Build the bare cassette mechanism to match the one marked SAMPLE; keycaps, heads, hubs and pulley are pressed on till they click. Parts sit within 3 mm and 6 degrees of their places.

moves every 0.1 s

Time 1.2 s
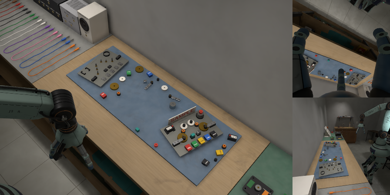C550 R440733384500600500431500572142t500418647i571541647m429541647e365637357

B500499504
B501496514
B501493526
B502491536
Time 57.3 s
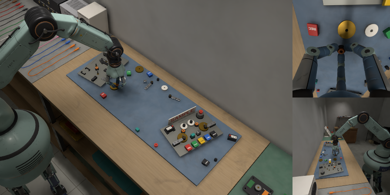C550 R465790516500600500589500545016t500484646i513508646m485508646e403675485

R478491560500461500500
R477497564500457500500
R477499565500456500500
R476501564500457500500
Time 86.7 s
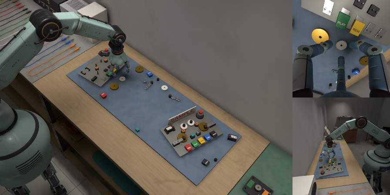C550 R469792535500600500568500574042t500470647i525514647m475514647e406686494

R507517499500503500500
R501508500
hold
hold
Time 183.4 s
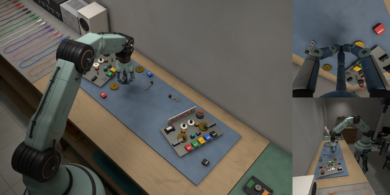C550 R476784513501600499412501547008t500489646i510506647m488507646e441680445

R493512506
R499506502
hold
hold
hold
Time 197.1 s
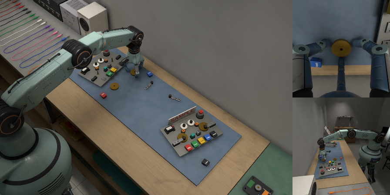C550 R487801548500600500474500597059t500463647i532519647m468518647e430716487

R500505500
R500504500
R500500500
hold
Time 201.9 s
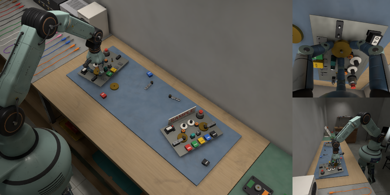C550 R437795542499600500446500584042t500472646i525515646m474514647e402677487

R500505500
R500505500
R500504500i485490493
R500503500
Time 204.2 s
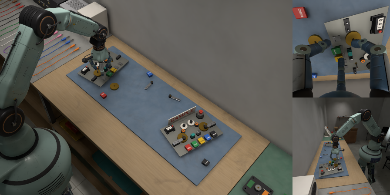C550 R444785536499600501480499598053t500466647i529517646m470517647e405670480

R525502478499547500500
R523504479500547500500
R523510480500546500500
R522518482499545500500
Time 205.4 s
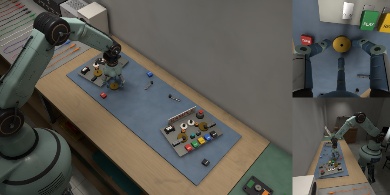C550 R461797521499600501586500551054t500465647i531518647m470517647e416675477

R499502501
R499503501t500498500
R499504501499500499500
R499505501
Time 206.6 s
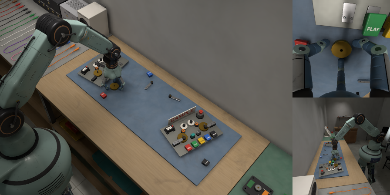C550 R460802522500600500586500551057t500463647i531518647m468518647e417678479

hold
hold
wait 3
Rt500504500i496498500m503498500
Rt500506500i495497500m505497500
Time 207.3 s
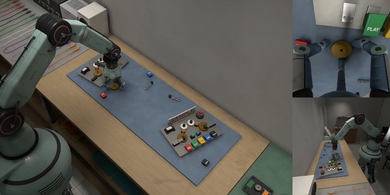C550 R460802522500600500586500551055t500465647i531518647m470518647e416678479

hold
Rt500506500i495497500m505497500
Rt500506500i495497500m505497500
Rt500506500i495497500m501499500
Rt500504499i494497498m506496498
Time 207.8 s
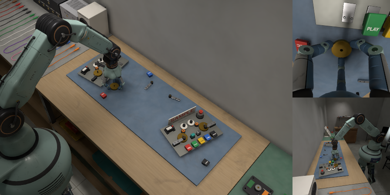C550 R460802522500600500586500551044t500471647i526515647m473516647e416678479

Rt500509496i488493495m512493495
R500500500t500513494i482490492m519489492
R500495500
R500487500m517490492
R500472502500505500500
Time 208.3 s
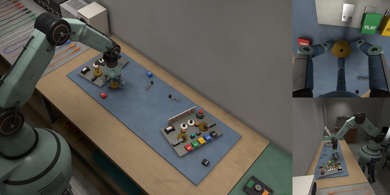C550 R460798522500600500586500550042t500472646i525515647m474515647e416677478

R499459506500511500500
R497464520500524500500
R495477535500538501500
R495491541500544501500
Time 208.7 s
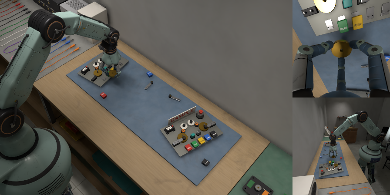C550 R459785532500600500599500510042t500472646i525515647m475515646e412673478

R496497540500546500500
R495500537500547500500
R495500536501546500500
R495500537501546500500
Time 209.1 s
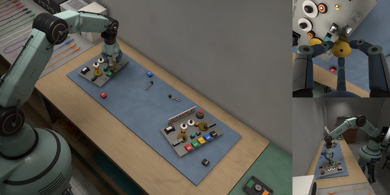C550 R457785549500600499583500444042t500472646i525515647m475515646e411682486

R495500538501546501500
R495501540500543501500
R495503542500539500500
R496508530500527499500
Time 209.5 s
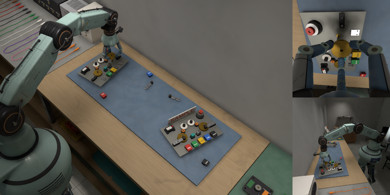C550 R455785564499600499540499409042t500472646i525515647m475515646e412698494

R498512513501513500500
R500510503501505500500
hold
hold
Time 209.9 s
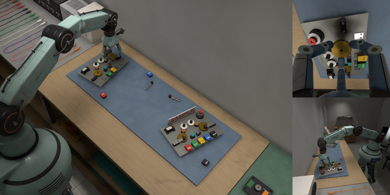C550 R455789568500600499529500404042t500472646i525515647m475515646e412703496

hold
R500500500
R500501501
R500503501500500499500
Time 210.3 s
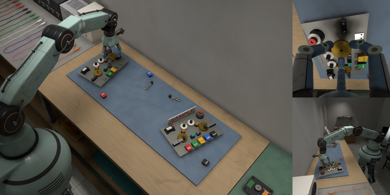C550 R455790568500600500529500404042t500472646i525515647m475515646e412703496

R500504501
R500504501500500499500
R500505500
R500505500
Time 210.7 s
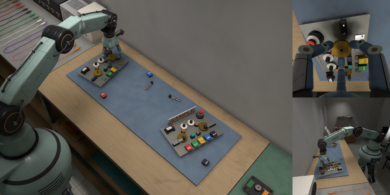C550 R455792568501600499529499404042t500472646i525515647m475515646e412704497

R500505500
R500505500
R500505500
R500505500i483490492m517491493
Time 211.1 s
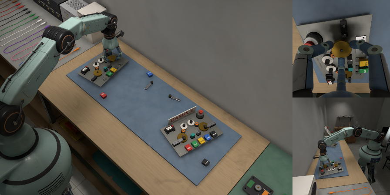C550 R455794568501600499529499404042t500472646i525515647m475515646e412705497

R500505500
R500506500
R500506500
R500505500
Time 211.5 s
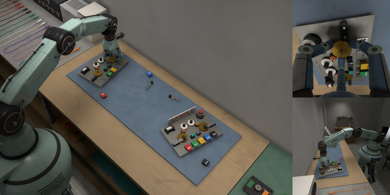C550 R455797568501600499529499404042t500472646i525514647m475515646e412707497

R500504500
hold
R500501500
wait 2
Rt500508498i489494496m510494497
Rt500501500i498499500m502499500
Rt500498500i501501500m499501500
Rt500496500i503502500m497502500
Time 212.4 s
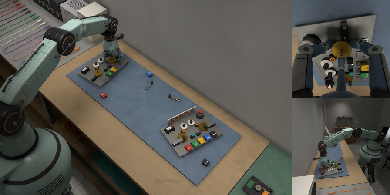C550 R455798568501600500529499404045t500470647i527515647m474516647e412708498

Ri503502500m497502500
Rt500497500
Ri502501500
hold
R500497500t500499500m499500500
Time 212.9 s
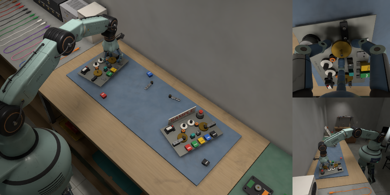C550 R455798568501600499529499404052t500466647i530517647m471517647e412708498

R500490500
R501479499500499500500
R505465498500495500500
R516462493500486499500
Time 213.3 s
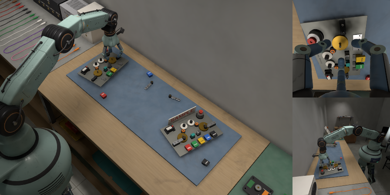C550 R456789568501600500532499405053t500466647i530517647m470517647e412703496

R534478484500471498500
R548494477500459497500
R549501477499454496500
R544500479499452495500
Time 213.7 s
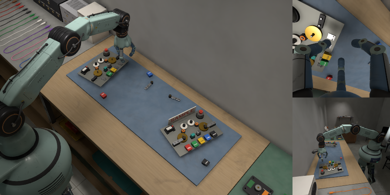C550 R476783558506600501582496443053t500466647i530517647m470517647e420702491

R541500480498452495500
R540500480498452495500
R542501480497452495500
R543503480497453494500
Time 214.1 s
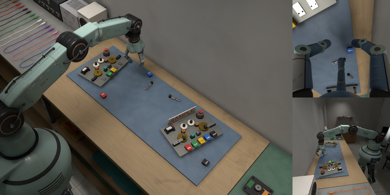C550 R494783550511599504599489512053t500466647i530517647m470517647e428704486

R543509480496456494500
R536514483496465495500
R521518490498477497500
R509517496499487498500
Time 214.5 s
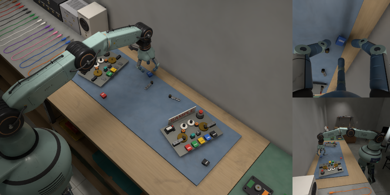C550 R507790544514599505583486554053t500466647i530517647m470517647e435714482

R503509499
R501502500500499499500
hold
hold
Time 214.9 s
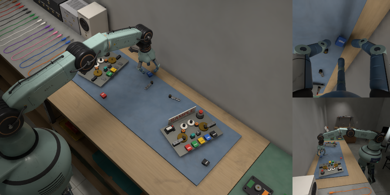C550 R507791544515599506581485556053t500466647i530517647m470517647e435715482

R499507500500499500500t500502499i497499499m502499499
R499514499t500506499i492496498m508496498
R499518499499499500500t500502499i496498499m503498499
R500517500t500506499i492495498m508495498
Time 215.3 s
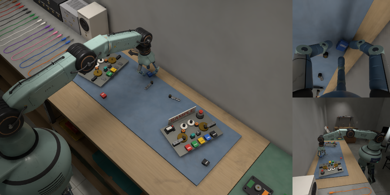C550 R507797543514599505580485558043t500469646i525514646m475515645e436716482

R500513500500499500500t500499501i502501501m498501501
R500509500
hold
hold
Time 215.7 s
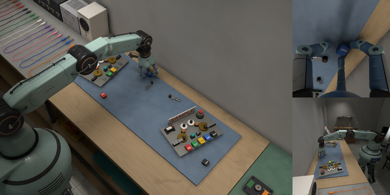C550 R507800543514599505580485558046t500469647i527515646m473515646e436719482

hold
R500500500
Rt500505500i496498500m504498500
hold
Rt500505500i496498500m504498500
Rt500505500i496498500m504498500
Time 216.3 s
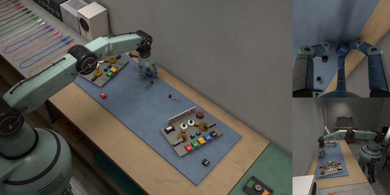C550 R507800543514599505580485558038t500473647i523514646m476514646e436719482

Rt500505500i496498500m504498500
Rt500505500i496498500m504498500
Rt500505500i500500499m499500500
Rt500505500i501500500m499500500
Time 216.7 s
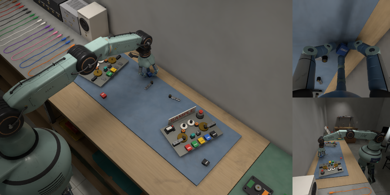C550 R507800543514599505580485558031t500479647i522512647m478513647e436719482

Rt500505500
Rt500505500
Rt500505500
Rt500505500i499500500
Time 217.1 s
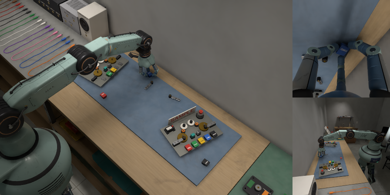C550 R507800543514599505580485558029t500485647i523513647m477513647e436719482

Rt500505500
Rt500506500
Rt500506500
Rt500506500
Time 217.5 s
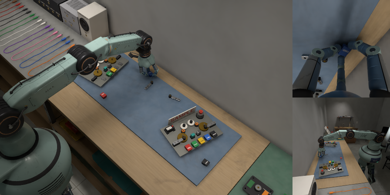C550 R507800543514599505580485558024t500492647i522513647m477513647e436719482

Rt500503498i495497498m505498498
Rt500505496i490494496m510495496
Rt500508494i486492494m515492494
hold
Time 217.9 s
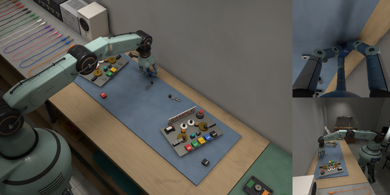C550 R507800543514599505580485558019t500495645i521511646m479512646e436719482

R500499500i487494494
R500492500
R500485499500503500500t500506496
R499483495501520503500
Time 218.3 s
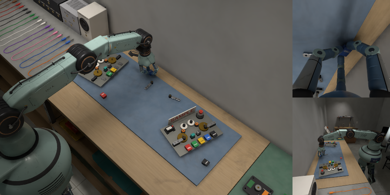C550 R507798543515599505580485558018t500495645i520510646m479511646e436717482

R497484490502537506500
R497490487502545507500
R497494486501549506500
R496497487500549506500
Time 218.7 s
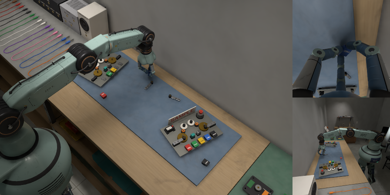C550 R506792538508600501600492496018t500495645i520510646m479511646e437715480

R496496488499549505500
R496496488498550505500
R497495489498550504500
R497495489497549503500
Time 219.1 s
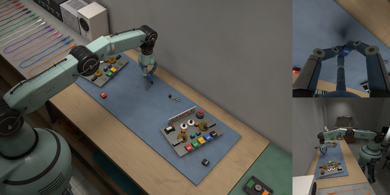C550 R504790533500600496571497430018t500495645i520510646m479511646e439718479

R497495488495549503500
R497495488494549502500
R496496488493550501500t500506497i487495494m513493494
R495495487492549501500
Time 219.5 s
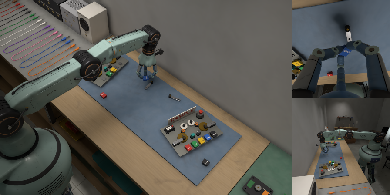C550 R502788528492599491505491401018t500495645i520510646m479511646e441723478

R496495486492547501500
R497495486492541500500
R496495487493532500500
R497497492496518500500
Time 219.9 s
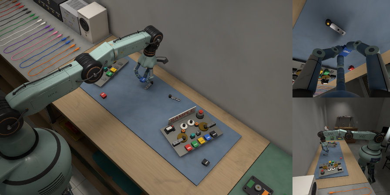C550 R501786522485598487448481417018t500495645i520510646m479510646e442723476

R498498497
hold
hold
B501500500
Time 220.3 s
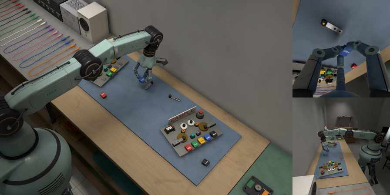C550 R500785521485598486443480420018t500495645i520510646m479510646e442720476

B508500500
Rt500505498m514494494 B520500500
B535501500
B547501501
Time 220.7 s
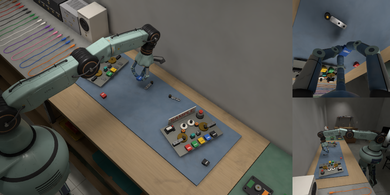C550 R495785526484598487443480420018t500494645i520510646m479510646e436720481

B555501501
B560501501
B558501501
B554501501
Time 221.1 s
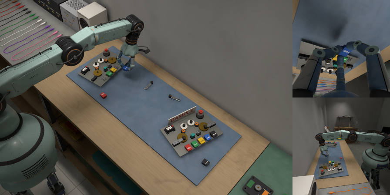C550 R476785544485598486444480420018t500494645i520510646m479510646e418720499

B546501500
B534500500
Ri488494495m514495493 B519500500
hold
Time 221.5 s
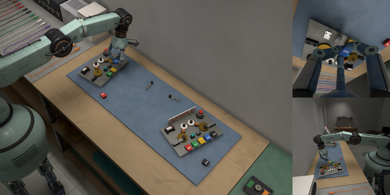C550 R464785555485598486444480420018t500494645i520510646m479510646e406720509

hold
hold
hold
hold
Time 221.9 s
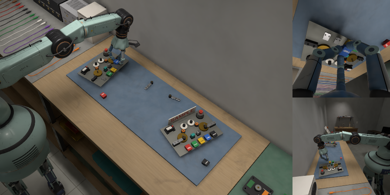C550 R465785555485598486444480420018t500494646i520509646m479510645e407720509

hold
hold
hold
B500498500
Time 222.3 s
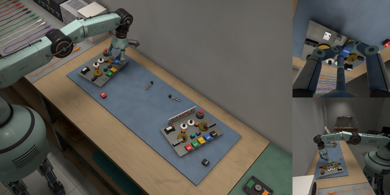C550 R465785555485598486444480420018t500494646i520509646m479510645e407720509

B501494499
B502492499
hold
hold
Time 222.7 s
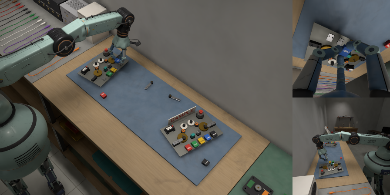C550 R467785557485598486444480420018t500494646i520509646m479510645e408720511

hold
hold
hold
hold
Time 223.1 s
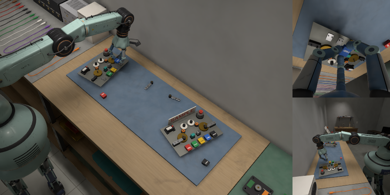C550 R466785557485598486444480420018t500494646i520509646m479510645e408720511

hold
hold
hold
B501498501
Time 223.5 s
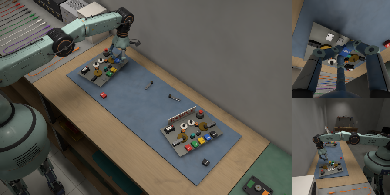C550 R466785557485598486444480420018t500494646i520509646m479510645e408720511

B502497501
hold
hold
hold
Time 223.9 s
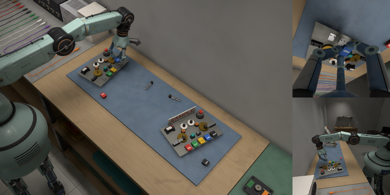C550 R466785558485598486444480420018t500494646i520509646m479510645e408720512

hold
Ri487494494m513494494
hold
hold
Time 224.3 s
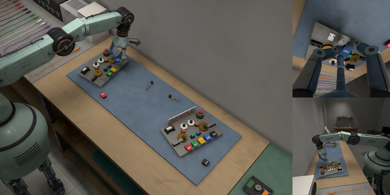C550 R466785558485598486444480420018t500494646i520509646m479510645e408720512

hold
R500506499500500501500
R499512498
R499516497500499501500
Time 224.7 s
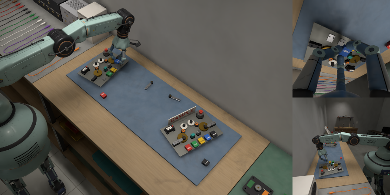C550 R466788557484598486444479420018t500494646i520509646m479510645e408721512

R500515498
R500513499
R500508500
hold
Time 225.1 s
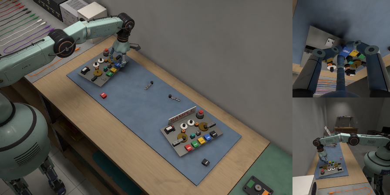C550 R466793557484598486445479419018t500494646i520509646m479510645e409722512

R500501500
hold
hold
R501500500501501500500
R501502500502501500500
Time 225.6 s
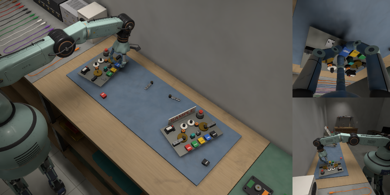C550 R466794557483598487444479420018t500494646i520509646m479510645e409722512

R500503499503501500500
R500504499
R500504500
R500504500
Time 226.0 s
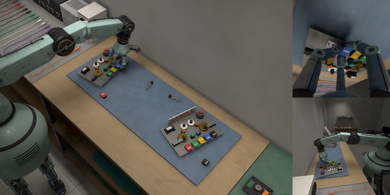C550 R466795557483598489444482419018t500494646i520509646m479510645e409719511

R500503500
hold
hold
R500502500t500510494i480491490m519490490
